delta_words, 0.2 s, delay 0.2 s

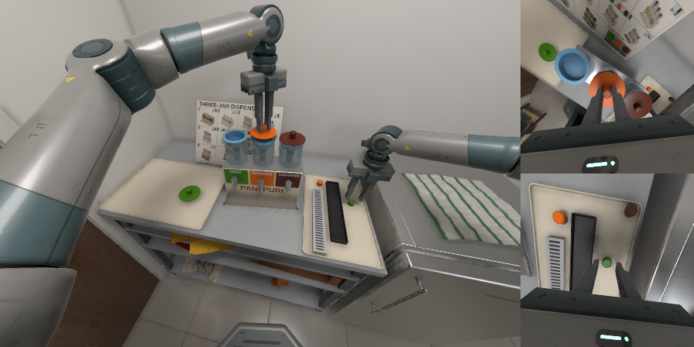R 373 532 446, 0 100 0, 98 0 -20, 41. L 11 276 538, 0 100 0, 82 0 57, 21. Base. Head 2 42. Camera 581, 0 67 74, 100 0 0

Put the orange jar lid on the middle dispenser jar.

R right 0 tipaway 0 L left 1 down 2 away 1 close 4 B500500500
